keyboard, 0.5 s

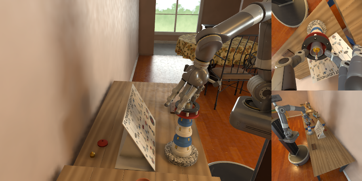R 243 435 806, -12 98 13, -76 -1 -65, 53, tips 0 -39 176, 30 117 164, 0 37 178, -30 113 166. Base. Camera 759, 0 43 90, 100 -1 0

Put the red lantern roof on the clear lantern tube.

> r38 w1 index 0 4 -4 ring 0 6 -5
